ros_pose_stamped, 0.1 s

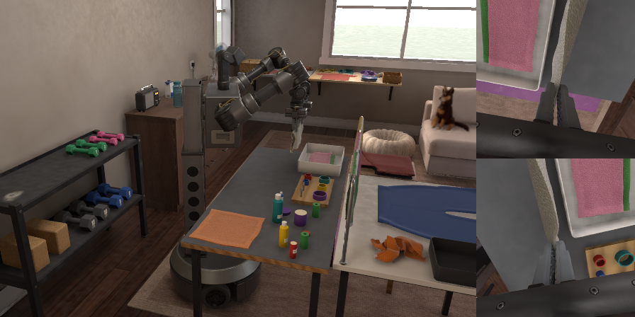R 444 0 226, 1 0 -100, 94 -35 1, 4. L 501 150 226, 0 0 -100, -94 35 0, 7. Base. Camera 41 -2167 906, 4 93 -36, 100 -4 1
right_pose: {position: {x: 0.4437, y: 0.0002, z: 0.2264}, orientation: {x: 0.822, y: 0.569, z: 0.002, w: 0.002}}
right_gripper: {position: 0.0042}
left_pose: {position: {x: 0.5010, y: 0.1499, z: 0.2260}, orientation: {x: 0.571, y: -0.821, z: 0.001, w: 0.000}}
left_gripper: {position: 0.0067}
base: {forward: 0.0000, left: 0.0000, turn_left: 0.000}

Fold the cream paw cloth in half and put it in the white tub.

right_pose: {position: {x: 0.4483, y: 0.0000, z: 0.2255}, orientation: {x: 0.822, y: 0.570, z: 0.002, w: 0.003}}
right_gripper: {position: 0.0013}
left_pose: {position: {x: 0.5048, y: 0.1502, z: 0.2250}, orientation: {x: 0.571, y: -0.821, z: 0.001, w: 0.000}}
left_gripper: {position: 0.0078}
